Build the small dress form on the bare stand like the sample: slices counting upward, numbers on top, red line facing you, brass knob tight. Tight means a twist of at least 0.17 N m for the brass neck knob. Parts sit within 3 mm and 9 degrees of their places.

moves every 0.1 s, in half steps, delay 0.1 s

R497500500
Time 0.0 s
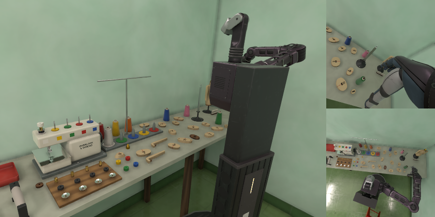C518 R632546615500600500451500587081t513490603i518589604m503590605r489590602l476588586e683500541

B500497503
B499489511
B497477522
B496466532
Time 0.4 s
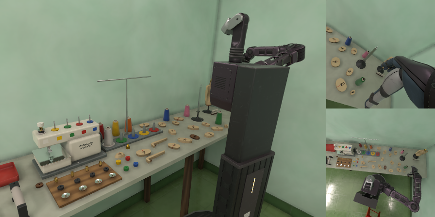C518 R631545617500600500449500586081t513490603i518589604m503590605r489590602l476588586e684500543

B496457540
B496451546
B496449548
B496449549
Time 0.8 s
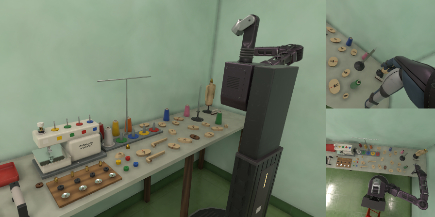C518 R633546630500600500439500579081t513490603i518589604m503590605r489590602l476588586e692501561

B496451547
B496457541
B497465534
B497475524
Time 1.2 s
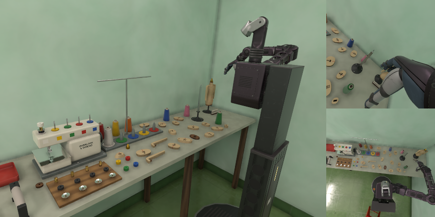C518 R631546643500600500429500570081t513490603i518589604m503590605r489590602l476588586e699500584

B498486514
hold
hold
hold
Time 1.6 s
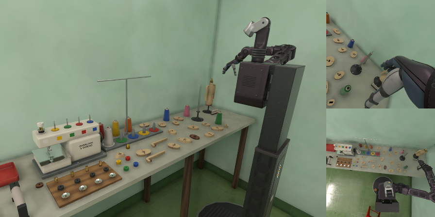C518 R630546646500600500426500567081t513490603i518589604m503590605r489590602l476588586e701500592

hold
hold
hold
hold
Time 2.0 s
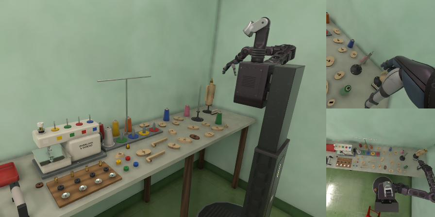C518 R630546646500600500426500568081t513490603i518589604m503590605r489590602l476588586e701500592

hold
hold
Ri499500500m500490501r500495501l500499500
Ri497500500m500463490r500472498l501485506
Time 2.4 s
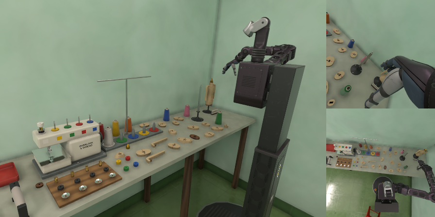C518 R630546646500600500426500568081t513490603i518589604m503589605r489590602l476588586e701500592

Ri496500500m501451469r501448478l504459500
Ri496500500m502464462r502454460l506448478
Rm501484472r501476459l504464462
Rm501496488r501495475
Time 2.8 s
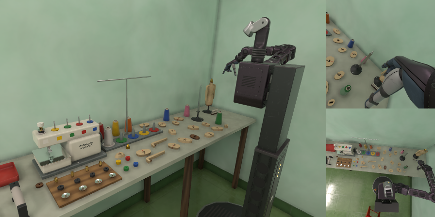C518 R630546646500600500426500568062t513490603i513589604m505539572r491535572l482537576e701500592

Rm500498494l500500485
Rm500500496r500500497l501500496
R497502500m500500497
R494510500498498501500r500500499l500500498
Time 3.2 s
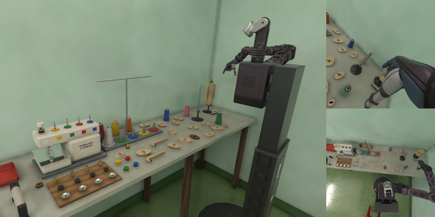C518 R630546646500600500426500568061t513489603i513589604m505537563r492534556l482532553e701500592

R492526499494496502500l500500498
R483544499488490505500e500540527
R473566497483486507500l500500499e497560540
R461586492478480509500e488572550
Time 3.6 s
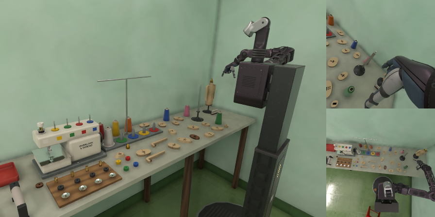C518 R627554646497600492422502563061t513489603i513589604m505537562r492534555l482533551e701507596

R447604482477474510500e479582555
R431614470477468510500e468594560
R414622453474462510500e456604565
R399624437474458510500
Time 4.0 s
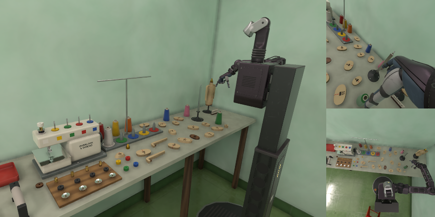C518 R614576640494596474410506544061t513489603i513589604m505537562r492534555l482533551e695526608

R388624418475452508500
R383618400478446509500e404598555
R383606385481442509500e391586548
R388590375485442508500e384574538
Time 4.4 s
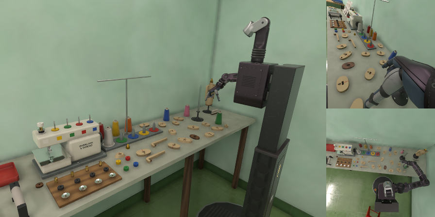C518 R595598624499591459401505513061t513489603i513589604m505537562r492534555l482533551e682542617

R402580370490442506500e382564526
R416568371492442507500e384552517
R431556379495446507500e390540509
R446544390498452507500e401530502
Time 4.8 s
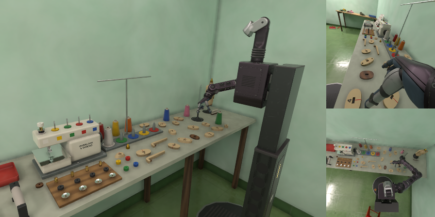C518 R575614596515588455405500468061t513489603i513589604m505537562r492534555l482533551e652557624

R459534408501460504500e416520499
R473526427503466503500e432514496
R482518446503474503500e451508495
R491510465501484502500e470504497
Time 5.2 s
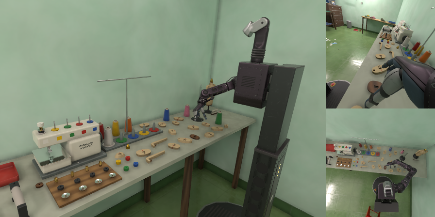C518 R569620582523589460415498447061t513489603i513589604m505537562r492534555l482533551e640560623

Re487502498
R499500496
hold
hold
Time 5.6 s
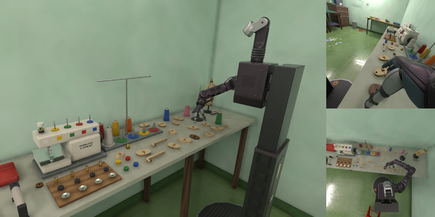C518 R568621579524589462418498443061t513489603i513589604m505537562r492534555l482533551e636560623

hold
hold
R499498496
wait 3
R484526506t500505501i500494501
R467552513
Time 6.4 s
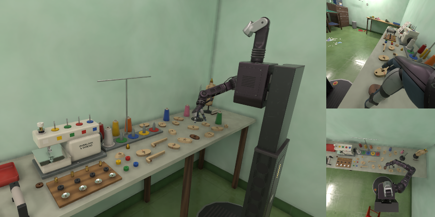C518 R568621579524589462418498443061t513489603i513589604m505537562r492534555l482533551e636560623

R454572517t500505501i500496501
R452576518
R468570509
R487556498
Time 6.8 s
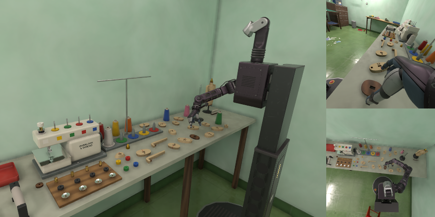C518 R560633582525589461418498443052t513495604i513583605m505537562r492534555l482533551e627568617

R499530493e491512489
Re497500500
R499500498
hold
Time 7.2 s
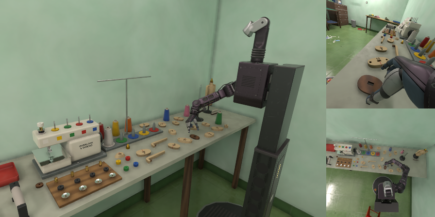C518 R558641582524589461418498443052t513495605i513583605m505537562r492534555l482533551e624572614

hold
R506516492t500505500i500495500
R509532486
R511538482t500504500i500495500
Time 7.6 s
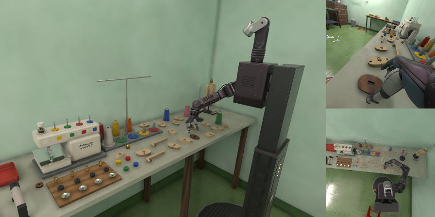C518 R559643581524589461418498443047t513498605i513580605m505537562r492534555l482533551e624573614

R508530485t500502500
R508526488t500514500i500486500m500500498r500500498l501500498
R505522490t500505500i500495500m500500499r500499500l501500499
R503514492t501514500i501487500m500500498r500500498l500500498
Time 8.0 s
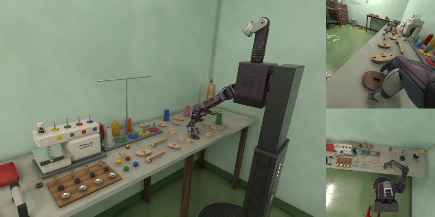C518 R561649579524589461418498443034t513507605i513570606m505537561r492534554l482533550e624577611

Rt500494500i500508500m500500501r500500501l500500501
R502504496t499494499i500509499l500500501
Rt499492499i500510499
Rt499493499i500503499
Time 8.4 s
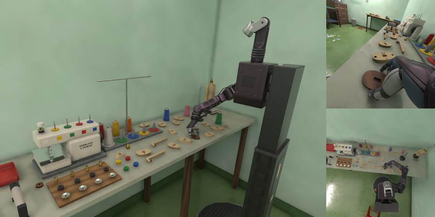C518 R561650578524589462418498443040t514505604i513578605m505537562r492534555l482533550e624578610

R502502499498500501500t499504500i500494500
R502500499497500500500
R502500499i500493500
R499500498496500498500t499505500i500494500
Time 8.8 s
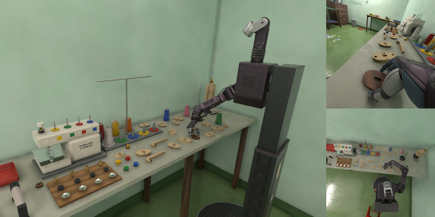C518 R561650578525589461418498443037t514505604i513572605m505537562r492534555l482533550e624578610

Ri500494500
R497500497496500498500t499499500i500495500
Rt499503500i500497500
Rt499508500i500494500m500500498r500500498l500500498
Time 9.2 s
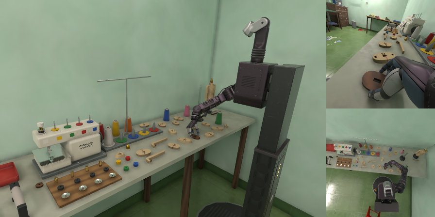C518 R561650578526587459418498443034t514505604i513568605m505537562r492534555l482533550e623578610

R502500499t499509500m500500497l501500498
Rt499510500i500493500r500500497l501500498
Ri501492499m500500497l501500498
R500496497r500500498
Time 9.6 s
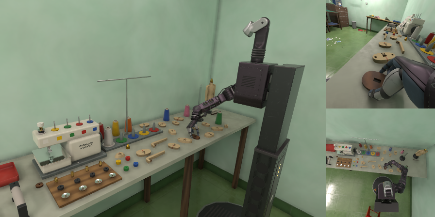C518 R561650578526587459418498443032t514507605i512567605m505537559r492534553l483533548e623578610

R500470500m500500497r500500498l500500498
R501436507500502500500e519460534
R504404526500508500500m500500497r500500498l500500498e532440549
R507386544500514500500e545430551
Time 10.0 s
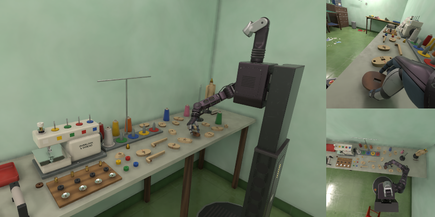C518 R561639581525587458416498445032t513507605i513567605m505537556r492533550l482533546e627572616

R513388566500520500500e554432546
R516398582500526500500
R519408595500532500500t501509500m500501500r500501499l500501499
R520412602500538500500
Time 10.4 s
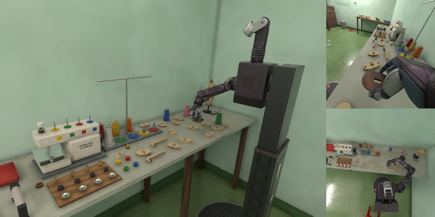C518 R564618597517588455408498461032t513507605i513567605m505537554r492534549l482533545e639559624

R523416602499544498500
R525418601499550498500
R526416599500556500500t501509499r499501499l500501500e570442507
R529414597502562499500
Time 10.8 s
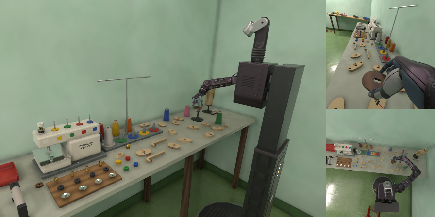C518 R568601618501588452400498494025t514512605i513562605m505538554r492535548l482534544e653548626

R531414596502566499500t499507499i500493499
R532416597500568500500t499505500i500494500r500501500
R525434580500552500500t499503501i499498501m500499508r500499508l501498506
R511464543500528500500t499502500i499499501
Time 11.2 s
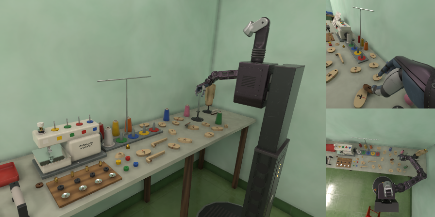C518 R573586635482588455406498533015t513519604i513556604m505538555r491535548l482535544e663540625

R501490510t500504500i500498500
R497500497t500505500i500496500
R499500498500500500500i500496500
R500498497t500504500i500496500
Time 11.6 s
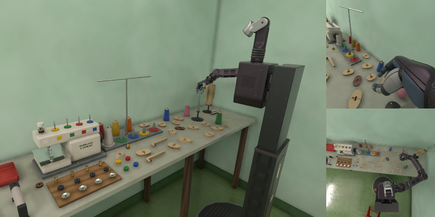C518 R574584639479588457408498540010t513523604i513554605m505536562r491534556l482533550e666538625

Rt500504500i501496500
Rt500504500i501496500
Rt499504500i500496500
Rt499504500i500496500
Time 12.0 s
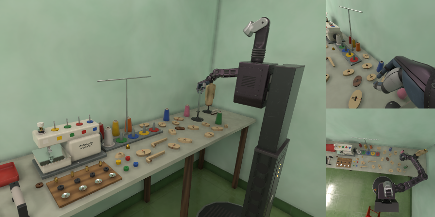C518 R574584639479588456408498540003t513527604i514549605m505537562r491534556l482533550e666538625

Rt500504500i500496500
Rt500504500i500495500
R496504495500504500500t500490500i499508500
R489512488502512499500t500477500i499524500
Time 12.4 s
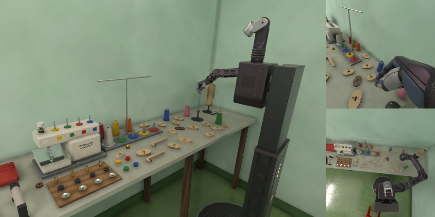C518 R574584639479588457409498541000t512530605i514546606m505537562r491534556l482533550e666538625

R480522480502522499500t500467500i499533500
R476532476502526499500t500474499i499529499
R476540476501528502500t500485499i500516499
R479542476501526502500
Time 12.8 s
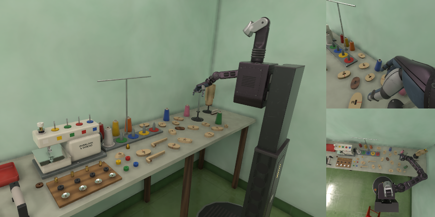C518 R570590635473588461417498555048t512498604i512581606m505537562r491534556l482533550e665539625

R480540477500524500500
R479540479500524500500
R477544477502526499500
R475548474502528499500
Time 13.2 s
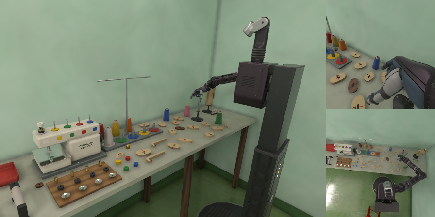C518 R566598632467588466426498567051t512496604i512582605m505537562r491534556l482533550e663542625

R472554471502532499500
R467564468501538502500
R459578462501546502500
R449594454503556500500e421598474
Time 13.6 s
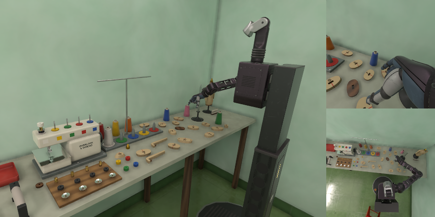C518 R559612625460588476446498584051t512496604i513582605m505537562r491534556l482533550e654556624

R444606448502562499500e402608458
R442610447502564499500e392610441
R446604451502558499500e398598430
R454588463503542497500e416574435
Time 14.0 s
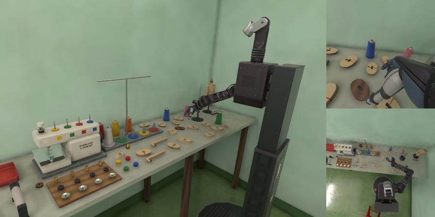C518 R547633616454589494485499599051t512496604i513582605m505537562r491534556l482533550e634577613

R469562480502526499500e442544452
R485532492
hold
R500500497
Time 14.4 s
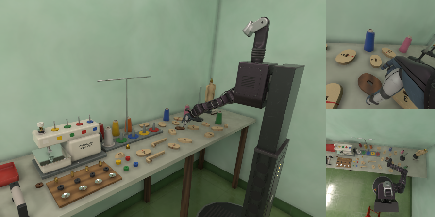C518 R543641614454589500496498600051t512496604i513582605m505537562r491534556l482533550e627583607

hold
Rt500505500i500497500
R493512498502498499500t500506500i500495500
R484528500
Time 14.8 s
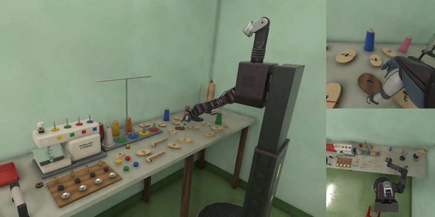C518 R543642614455589500496498600045t513500604i513579606m505537562r491534556l482533550e626583606

R480536499t500503500
R483532496500498500500t500508501i500494501m500500498r500500498l500500499
R487526498t500501500i500499500m500500501r501500500l500501500
R490522498t500498500m500500501l500500501
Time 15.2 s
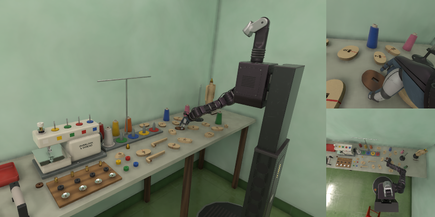C518 R540648614455589500495498600038t513505605i513575606m505537561r491534555l482533550e623585603

R493514498m500500501r500500501l500500501
hold
hold
hold
R499504498501500502500t498504500i500496500
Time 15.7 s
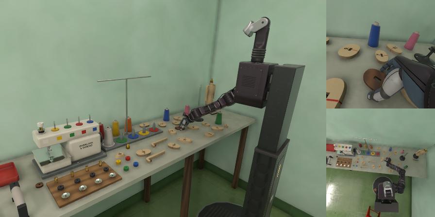C518 R539650614455589499495498600041t514503605i513576606m505537563r492534556l482533550e621586602

R499502498
R499502498503502503500i500496500
R500502500503502503500t499505500i500496500
R500502500501500504500i500496500
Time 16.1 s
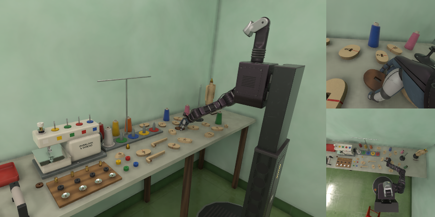C518 R539650614453588499495498600038t513503604i513572606m505537563r492534556l482533550e622586602

R500504500501500504500t500501500i500496500
Rt499499500i500496500
R502502499500500503500i500495500
R500502497500500503500i500495500
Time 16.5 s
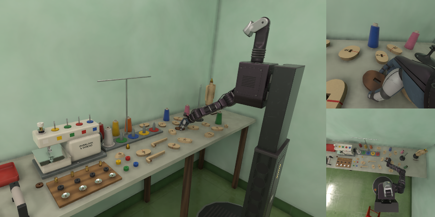C518 R539650614451587499495498600035t514504604i513567606m505537563r492534556l482533550e623587602

R500502497501500504500t499503500i500498500
Rt499508500i501495499m500500498r500500498l500500498
Rt499509500i501493499m500500497l501500498
Rt499510500i501492499r500500497l501500498
